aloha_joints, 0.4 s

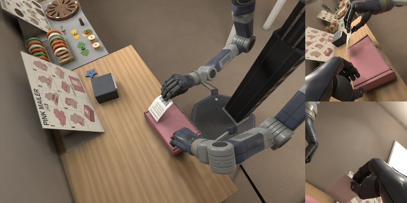R joints 35 -18 -50 101 24 18 -39, 514 -68 173, 92 4 -40, 40 2 92, 0, tips 15 41 124, 21 52 125, 4 51 125, -13 47 121, -28 49 109. L joints 13 45 -17 71 50 -101 -64, 546 121 128, 0 0 -100, -18 98 0, 24, tips 16 -27 124, 21 -66 125, 4 -66 125, -12 -67 122, -28 -69 110. Torso joints 598. Base. Camera 728 247 832, -21 -44 -87, -87 50 -5
[0.226, 0.794, -0.293, 1.237, 0.864, -1.762, -1.110, 0.25, 0.016, -0.027, 0.124, 0.021, -0.066, 0.125, 0.004, -0.066, 0.125, -0.012, -0.067, 0.122, -0.028, -0.069, 0.110, 0.609, -0.311, -0.876, 1.761, 0.417, 0.319, -0.677, 0.00, 0.015, 0.041, 0.124, 0.021, 0.052, 0.125, 0.004, 0.051, 0.125, -0.013, 0.047, 0.121, -0.028, 0.049, 0.109, 0.598, 0.000, 0.000, 0.000]

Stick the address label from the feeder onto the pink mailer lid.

[0.226, 0.793, -0.293, 1.238, 0.865, -1.762, -1.109, 0.25, 0.015, -0.027, 0.124, 0.021, -0.065, 0.125, 0.004, -0.065, 0.125, -0.012, -0.067, 0.122, -0.028, -0.069, 0.110, 0.837, -0.330, -1.183, 1.675, 0.496, 0.361, -0.828, 0.00, 0.017, 0.058, 0.117, 0.020, 0.042, 0.121, 0.005, 0.045, 0.123, -0.012, 0.046, 0.121, -0.028, 0.049, 0.109, 0.598, 0.000, 0.000, 0.000]
